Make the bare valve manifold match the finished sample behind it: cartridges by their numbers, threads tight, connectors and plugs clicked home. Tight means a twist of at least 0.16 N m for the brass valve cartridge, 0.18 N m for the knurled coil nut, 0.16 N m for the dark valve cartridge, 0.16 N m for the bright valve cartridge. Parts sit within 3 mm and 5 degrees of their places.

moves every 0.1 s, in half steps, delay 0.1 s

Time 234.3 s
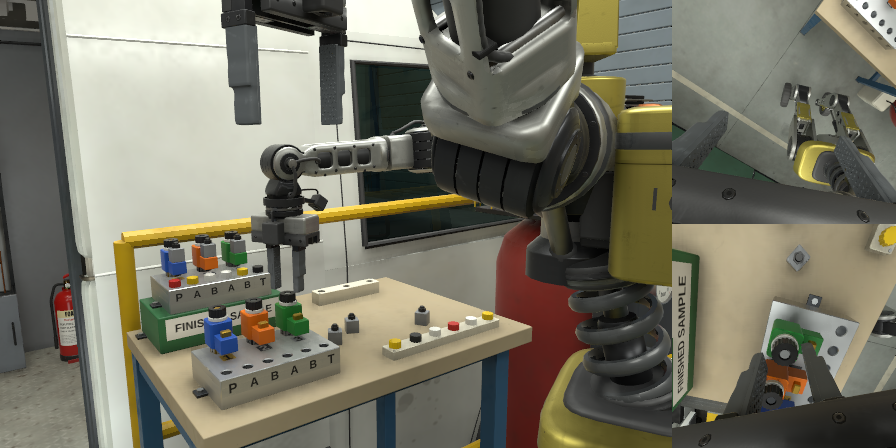C510 R475570469500600500589500455037e541513500 L489503366500600500554500584110e508460298

R555522572500442500500
R579546561500430500500e578510552
R581568536500440500500
R565576511500458500500
R538562500501478498500
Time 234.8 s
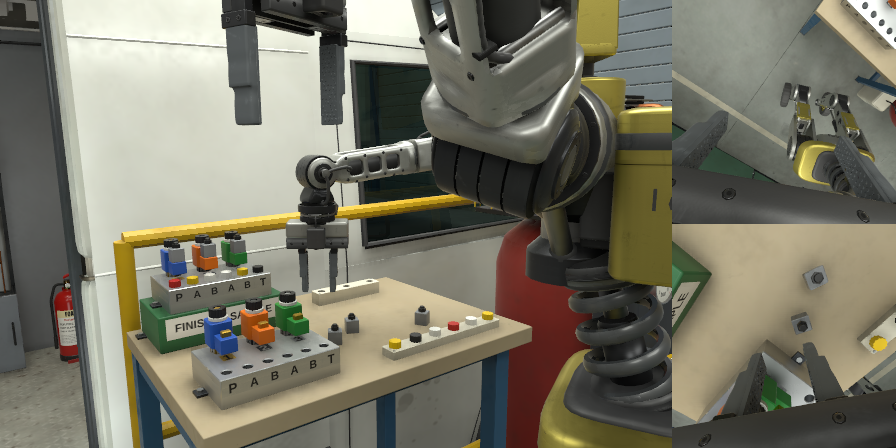C510 R491581483499600500600501504040e559517511 L489503366500600500554500584110e508460298

R513536500
R500516500
hold
hold
hold
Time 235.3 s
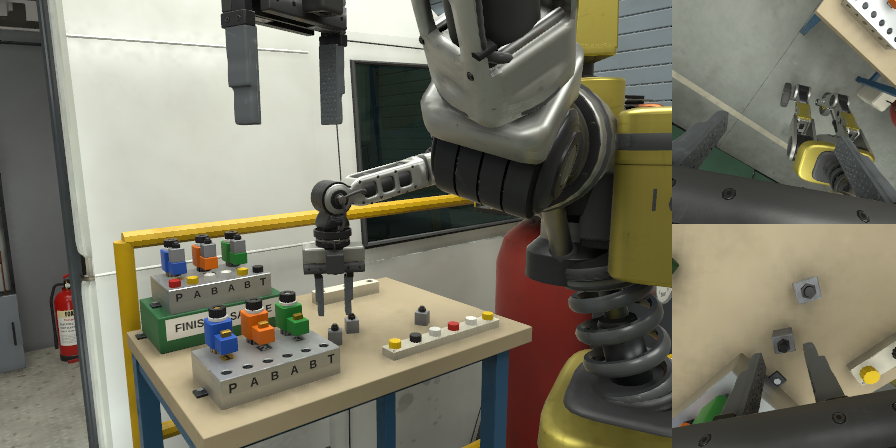C510 R494588483500600501599500510040e559519511 L489503366500600500554500584110e508460298

hold
hold
R498498499
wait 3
R500522500499502502500
R500544500499504502500
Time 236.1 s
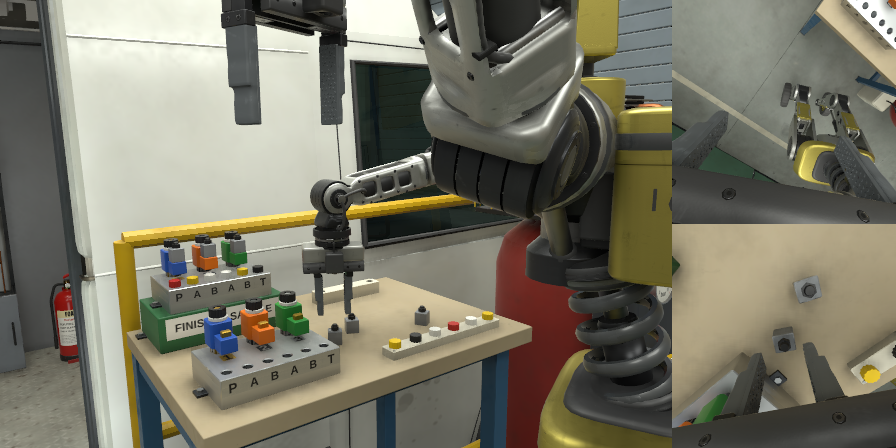C510 R494589483500600500600500509040e559520511 L489503366500600500554500584110e508460298

R502554501498504499500
R500550500
R500536500
R500520500
R500508500
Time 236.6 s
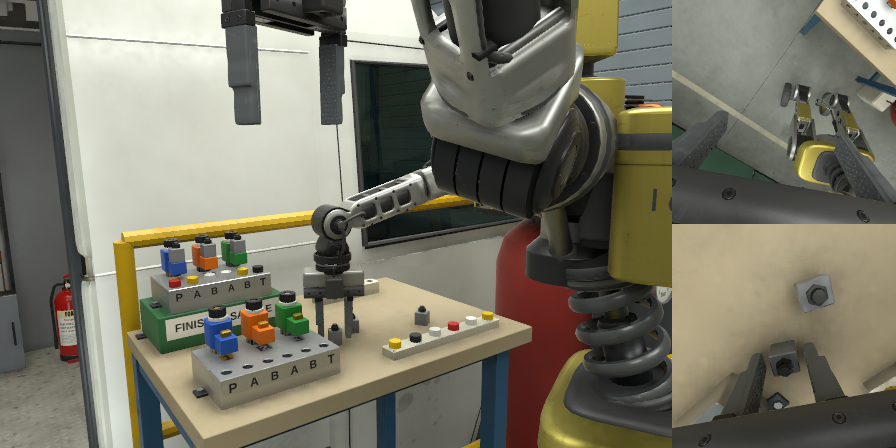C510 R494600483500600499600500508040e558525509 L489503366500600500554500584110e508460298

hold
hold
R500500500500500500460
hold
hold
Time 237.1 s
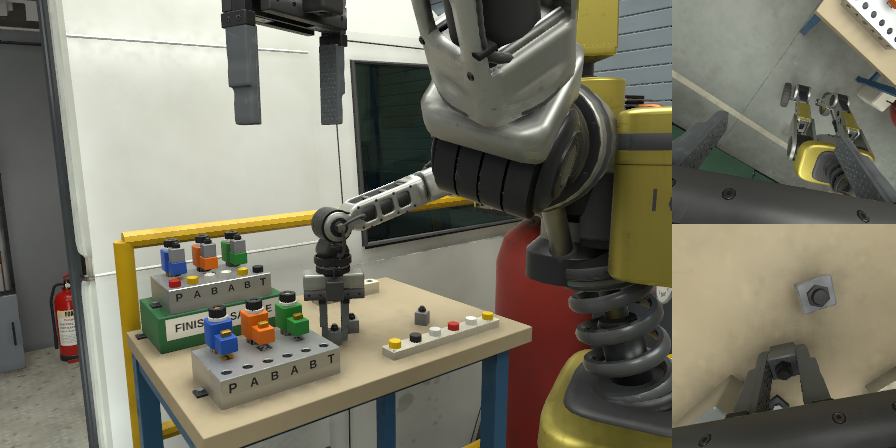C510 R494601483500600500600500508025e558525509 L489503366500600500554500584110e508460298

hold
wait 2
R500488500
R499472494
R496444473500496500500
R490420448500488500500
